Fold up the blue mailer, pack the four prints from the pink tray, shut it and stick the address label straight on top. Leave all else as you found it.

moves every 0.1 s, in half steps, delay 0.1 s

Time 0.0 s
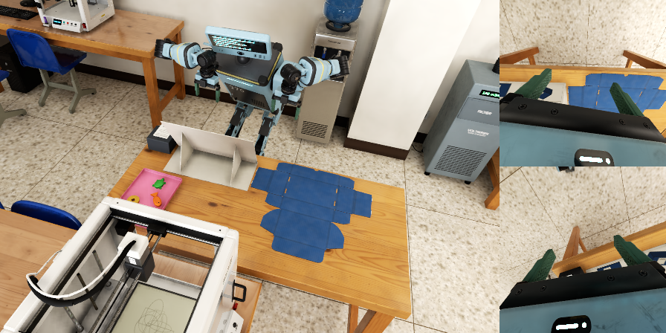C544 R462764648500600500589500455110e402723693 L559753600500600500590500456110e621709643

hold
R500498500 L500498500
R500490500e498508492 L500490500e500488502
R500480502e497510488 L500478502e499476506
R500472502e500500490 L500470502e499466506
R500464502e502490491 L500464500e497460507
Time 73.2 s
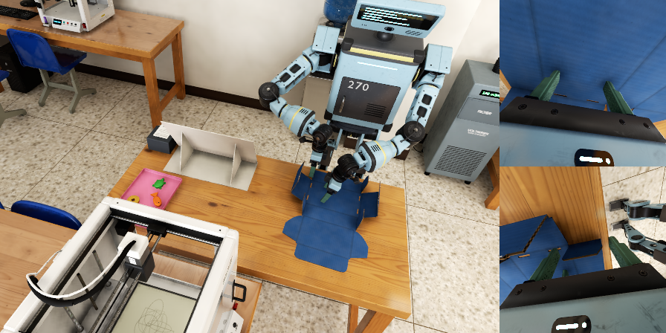C544 R595797555500600500531501595092e538729604 L604807524475597508469500405082e687734550

R488478466502500499497
R485468463
R483466455 L502530501
R481472449496500501496
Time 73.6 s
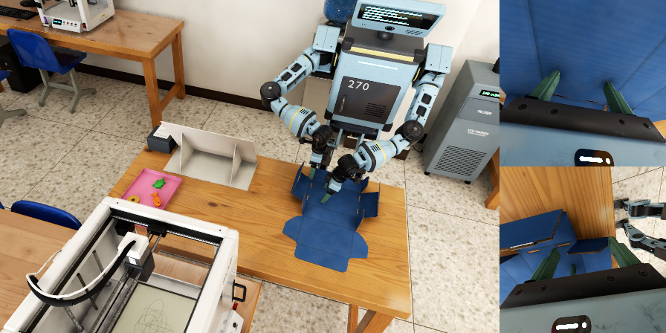C544 R594794550500600502531498595091e539727602 L604807524475596508468500405083e686734550

R480478445
R478488444496502501496
R478496444
R478504446495500504497
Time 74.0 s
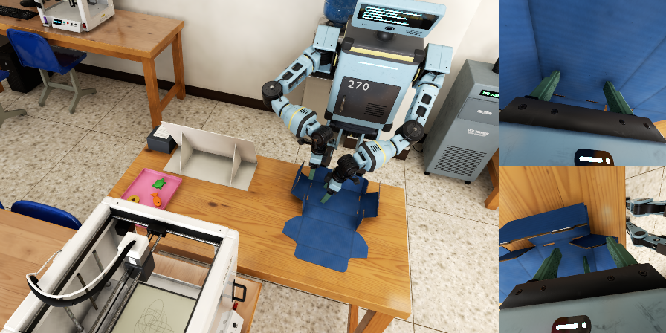C544 R591788540501600502532498595085e541724596 L604807524475596508468500405083e686734550

R479512448e515494479
R479522450496500501500e517498481
R481528454
R483506461
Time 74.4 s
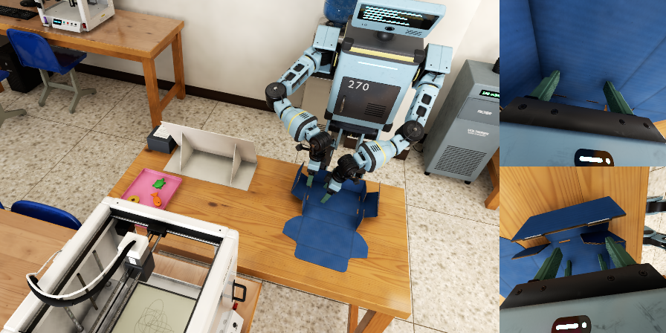C544 R588789530501600502531498595082e546724592 L604807524475596508468500405083e686734550

R485466463
R481450447493500504514
R475468426
R469498413494500502522
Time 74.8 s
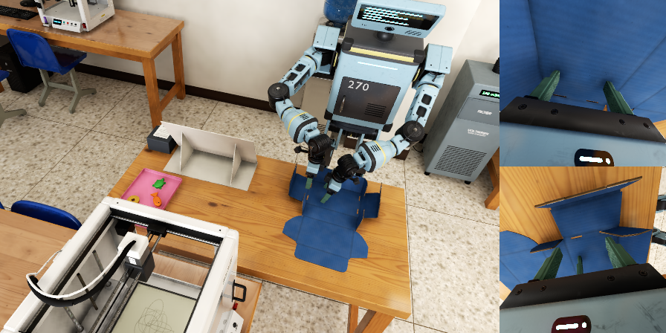C544 R584783521499600500531500595094e549720587 L604807524475597508468500405083e686734549

R467510405494500502500
R473510427
R487506462
hold
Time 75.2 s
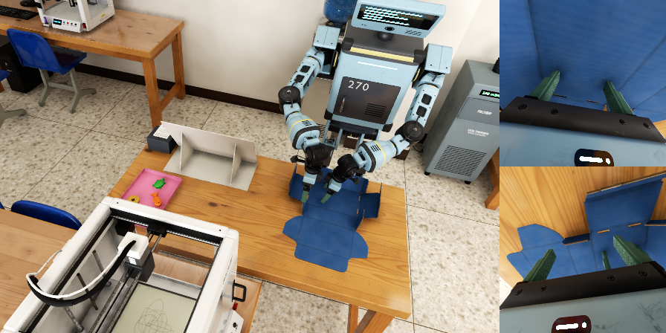C544 R579785505499600498531503595109e560719579 L604807524475596508468500405083e686734549

R497502497498500501500
hold
hold
hold
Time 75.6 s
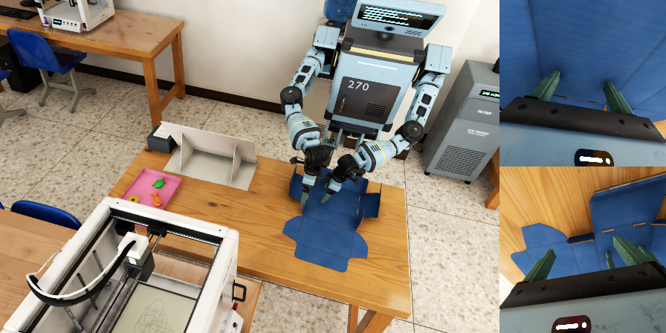C544 R579784504498600497531504595109e560719580 L604807524475596508468500405083e686734549

hold
R497504497
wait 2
R499502496
hold
R499506496
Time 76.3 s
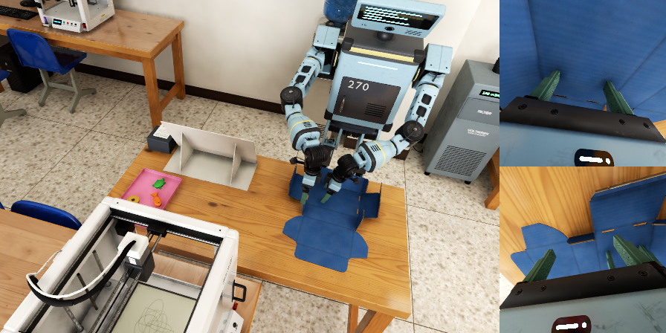C544 R579785504498600497531504595109e560719580 L604807524475597508468500405083e686734549

R497528497
R497552497
R497564497
R498560499
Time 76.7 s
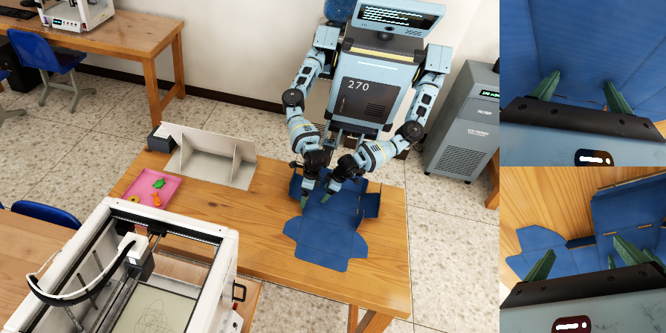C544 R579793504499600497531504595109e563723579 L604807524475597508468500405083e686734549

R500538508
R503514518e477502513
R506502521
R507500523
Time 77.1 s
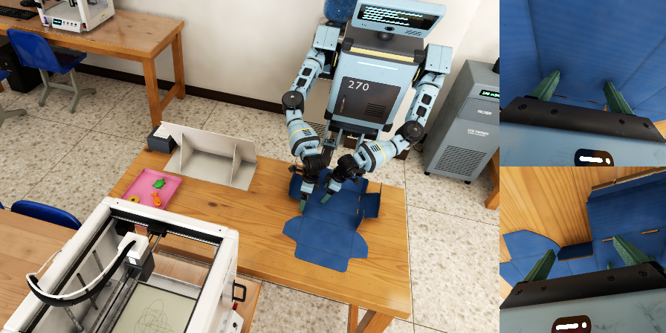C544 R579798507498600496531504595109e562725581 L604807524475597508468500405083e686734549

R507488523506502498500
R508476527509500495500
R511470532513500494500
R511474538515500496500
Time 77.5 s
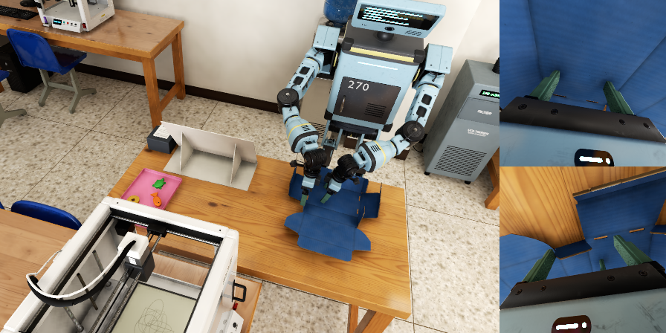C544 R581792512500600499532501595110e556723584 L604807524475596508468500405083e687734549

R516478541517500495500
R515484544517500495500
R516488548519500493500
R516492549519500493500
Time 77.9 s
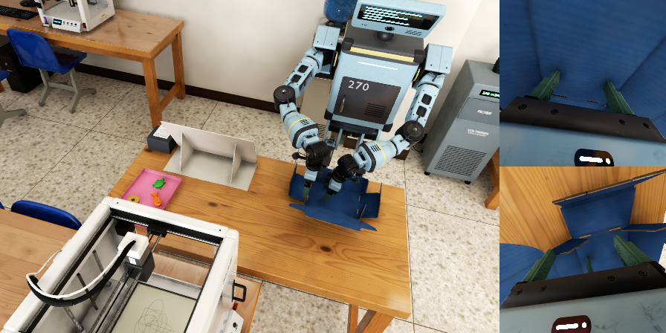C544 R584786520503600507532492594110e552722586 L604807524475596508468500405083e686734549

R517500551519498495500
R517506551521498494500
R514514550523500492500
R513518544521500492500e497508505
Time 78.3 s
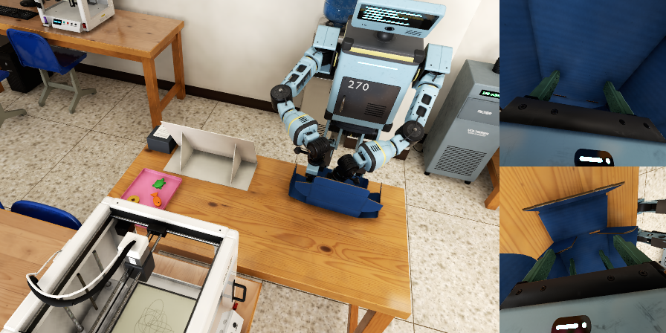C544 R587785530506598518531481593109e549723588 L604807524475596508468500405083e686734549

R508518529515500496500
R501514512
hold
hold
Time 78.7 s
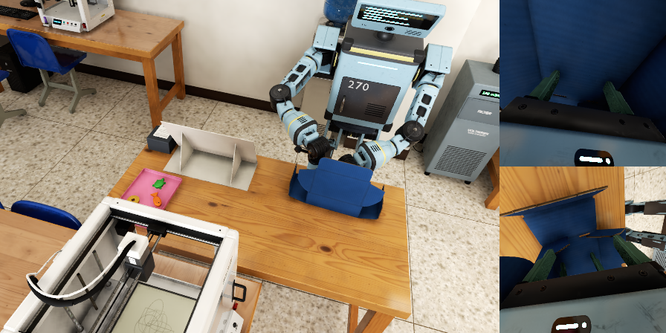C544 R589786533507597522531477592109e548723589 L604807524475596508468500405083e686734549

R502512514506500498500
R504512522502500499500
R504518520493500504500
R501522510485498506483
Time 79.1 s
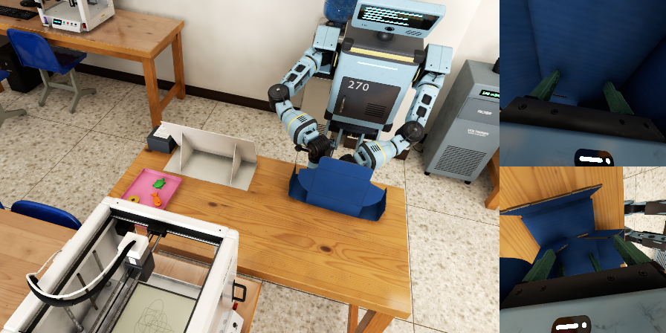C544 R589787536506598517532482593110e546723591 L604807524475596508468500405083e687735549

R498518501494498502500
R495514489508500498475
R493518483513502496500
R495518481512500497477
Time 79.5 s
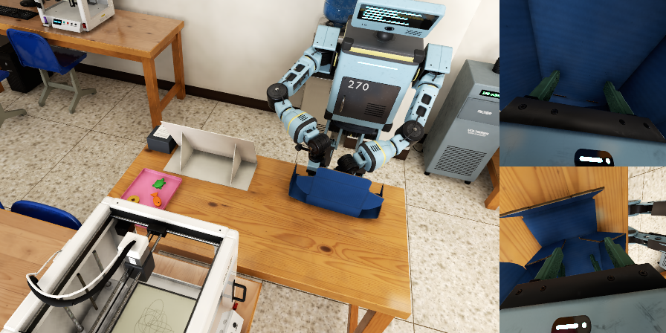C544 R589787535505598517531482593074e546724592 L604807524475596508468500405083e686734549

R492518479505500496500
R492518479502500499478
R490522478490500503500
R492522479481500505488
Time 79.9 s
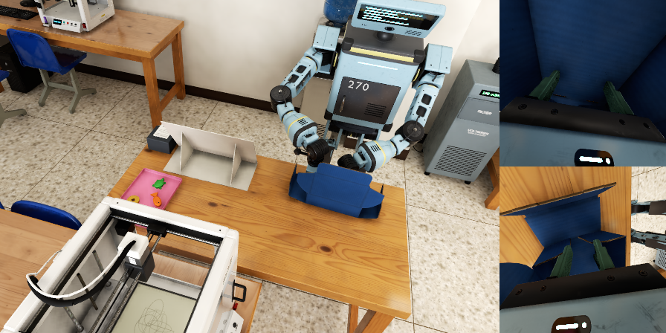C544 R588789532506598518531481593036e549724589 L604807524475596508468500405083e686734549

R491524482474500510500
R492522486472500510500
R493522490481500505500
hold
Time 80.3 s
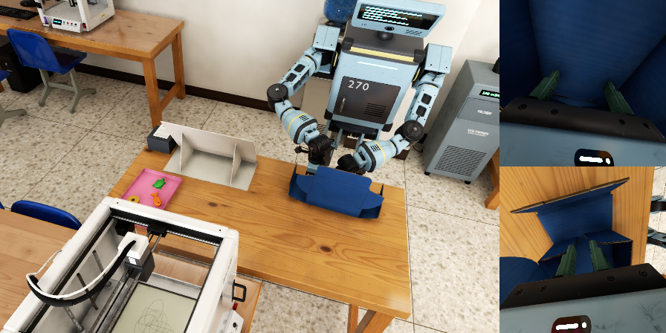C544 R587790530500600501532499595027e546724592 L604807524475596508468500405083e686734550

hold
R496526493506500498490
R496530495510500497500
hold
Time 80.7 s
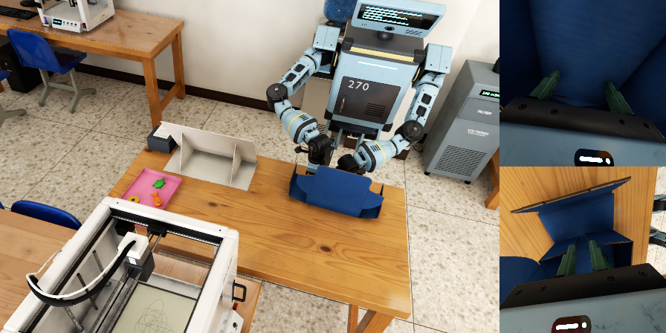C544 R587791530501600502532498595018e545724592 L604807524475596508468500405083e686734550

hold
hold
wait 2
L516480499e529488479
L530430498e558468456
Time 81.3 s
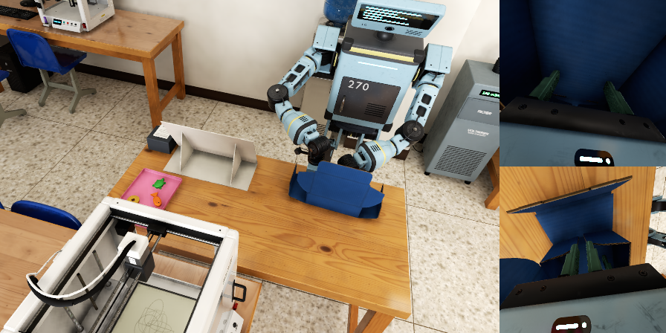C544 R587791530501600504532496595015e546725592 L605807524475596508468500405084e688734548

R496520493500500500500 L535384490e569452449
L538378495502500499505e563450457
L549394496510486499500
L560416493519468501513
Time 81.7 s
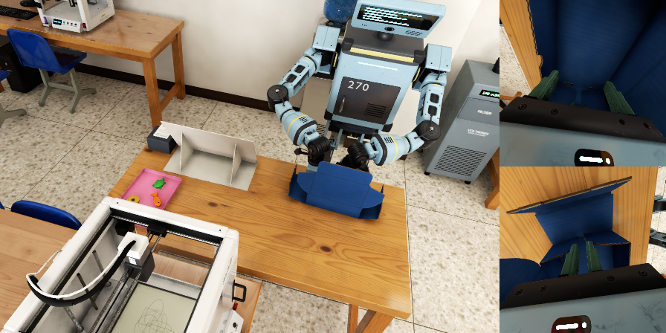C544 R587791529501600504532496595016e546725591 L613784523475597508470500405090e703724538

L574440489528452503500
L582454489534444503509
L584462489537440504500
L582466487537438504503
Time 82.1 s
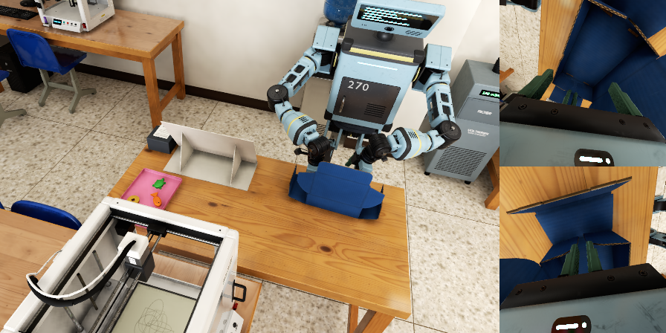C544 R587791529501600504532496595016e546725592 L627772522470594516500516401107e717724536

L577476480536438502500e588500510
L573488471536440502500
L570498459537440504500
L568508456537440504500
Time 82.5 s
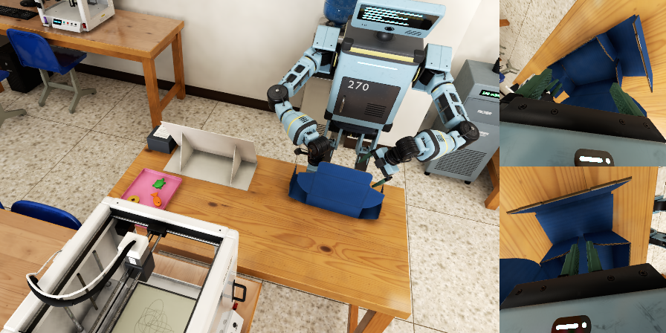C544 R587791529501600504532496595016e546725592 L643766518458588522542541419110e737724538

L565512452536440502500
L560518454534440503500
L543544463528452503500
L523574473520466503500
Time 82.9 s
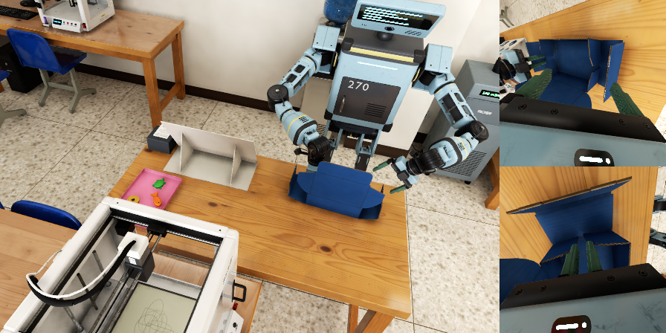C544 R587791529501600504532496595016e546725592 L659769508444580522571560463110e751728545

L495602489511480501500e489538513
L478614502e472542510
L479582506
L492534502
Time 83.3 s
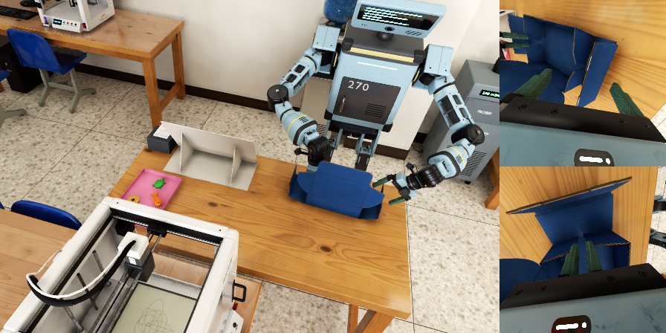C544 R587791529501600504532496595015e546725592 L658790507441578521574563476110e747736547

hold
hold
hold
hold
L497502497
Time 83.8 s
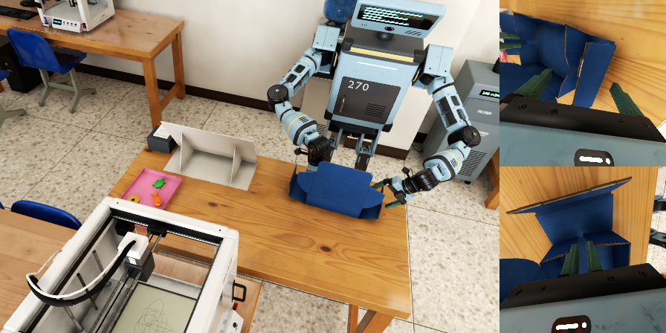C544 R587791529501600504532496595015e546725592 L658791507440578520574563475110e747736547

L496504495
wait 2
L499502498
hold
L495512497
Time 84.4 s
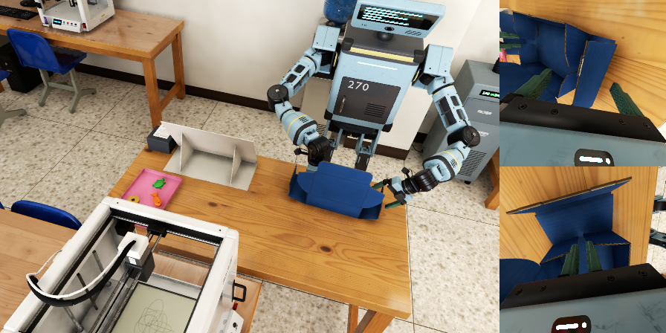C544 R587791529501600504532496595015e546725592 L657791506441578520574563475110e746736547

L485534498
L475542499
L468526503
L467500507
